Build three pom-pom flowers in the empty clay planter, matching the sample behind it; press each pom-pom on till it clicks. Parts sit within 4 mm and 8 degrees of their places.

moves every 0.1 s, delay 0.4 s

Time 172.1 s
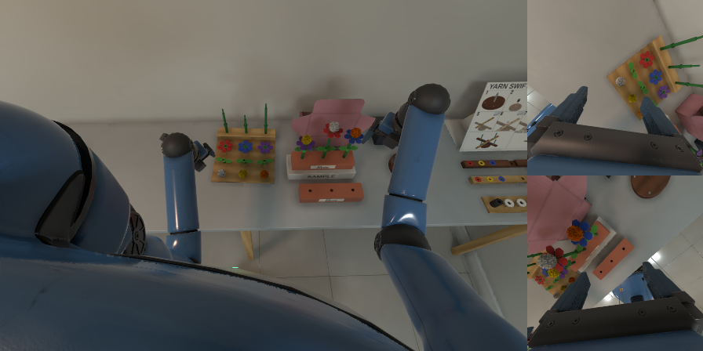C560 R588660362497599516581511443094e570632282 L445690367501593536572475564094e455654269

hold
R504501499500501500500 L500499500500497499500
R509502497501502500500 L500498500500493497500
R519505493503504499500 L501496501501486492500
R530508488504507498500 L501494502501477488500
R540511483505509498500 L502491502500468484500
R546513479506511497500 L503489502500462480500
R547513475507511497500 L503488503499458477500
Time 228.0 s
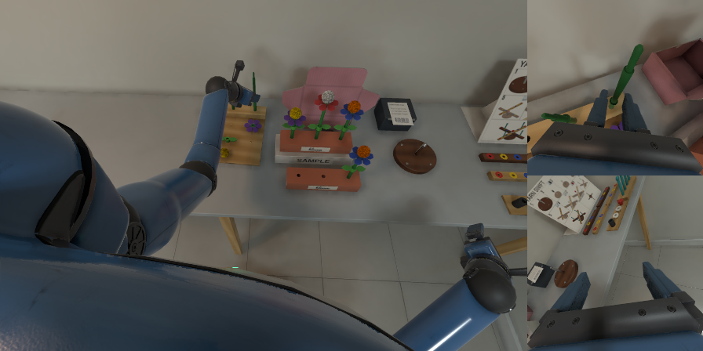C560 R643664291565557550540530413094e544653215 L491677437543568560581500442028e460635322

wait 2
L500490500
L500479500
L500470499
L500466496500501500500
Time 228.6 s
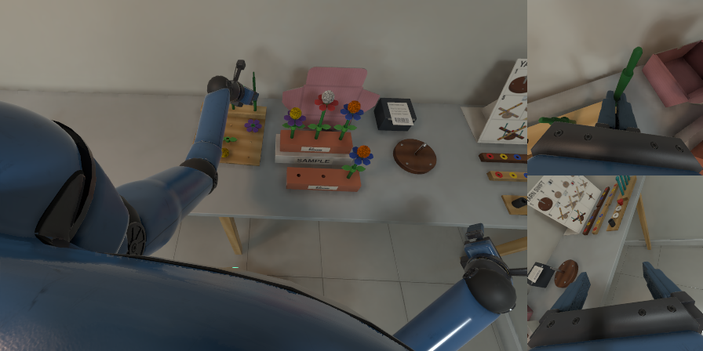C560 R643664291565557550540530413094e544653215 L491677438543568560582500442008e460634323

L500466487500502500500
L500469475500503500500
L500477462500505500500
L501485451500506500500
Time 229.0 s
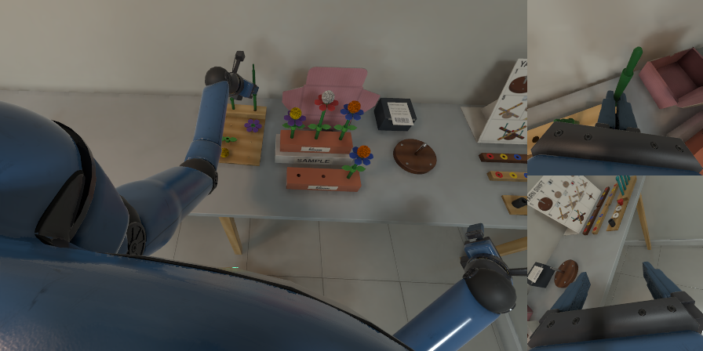C560 R643664291565557550540530413094e544653215 L491669437542568560582500443008e460634322

L501491446500507500500
L502493445500508499500
L504494445500508499500
L507496445500508500500
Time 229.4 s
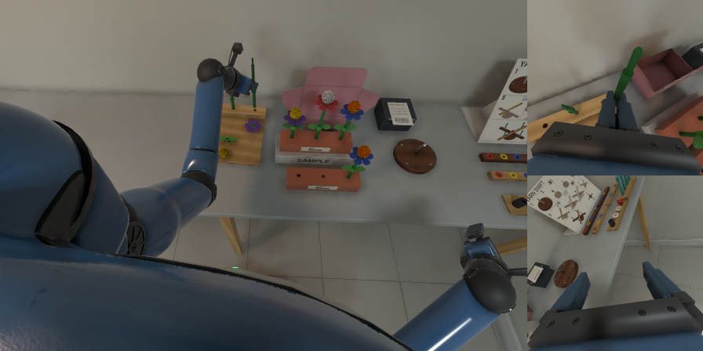C560 R643664291565558550539530413094e544653215 L491656427545568558579500439008e459639316

L512498446500508500500
L516500447500508500500
L521502448500508500500
L525505450500508499500
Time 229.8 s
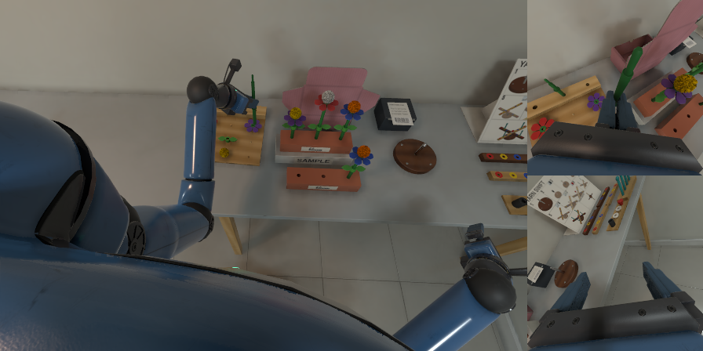C560 R643664291565557550540530413094e544653215 L493652400552567553571500430008e458648300

L530508453500507499500
L533510456499507500500
L535511458499507500500
L537511459500507499500
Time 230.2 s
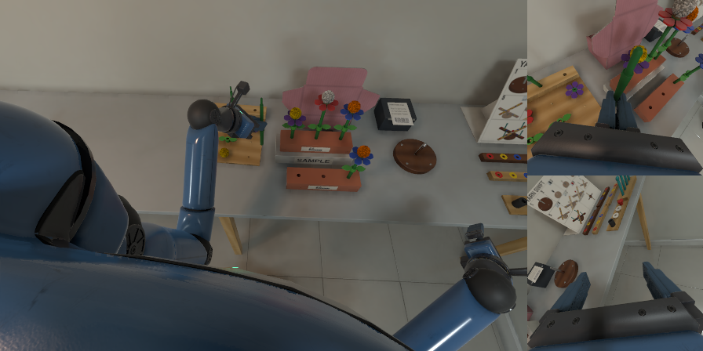C560 R643664291565557550539530413094e544653215 L500652377557567547563501422008e458653283

L538512461500507499500
L538512465500507499500
L536510476500506500500
L531508488500504500500
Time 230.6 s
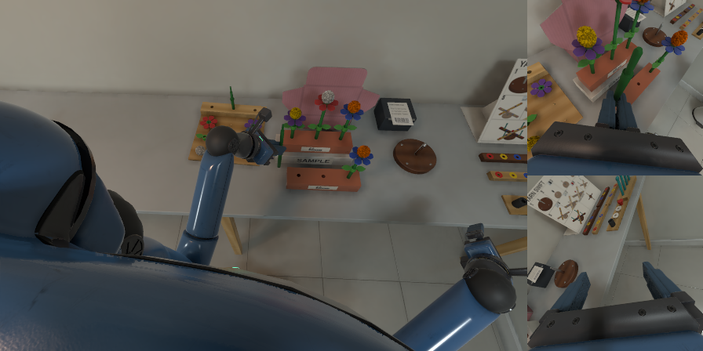C560 R643664291565557550539530413094e544653215 L515656358562567541555500416008e456654268

L521506497
L512503502
L506501502
L502500501
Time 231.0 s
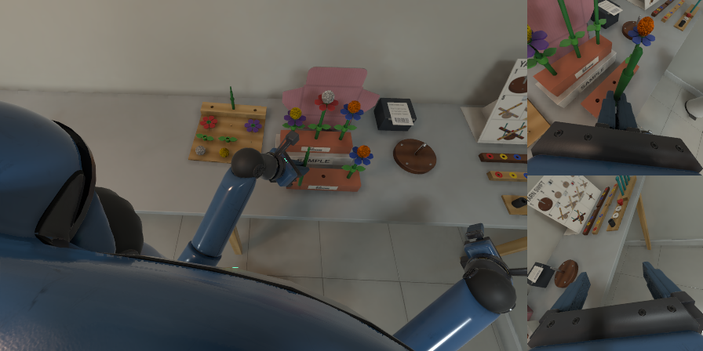C560 R643664291565557550539530413094e544653216 L531661345565567535547501412008e454654263

hold
L500499501
hold
hold
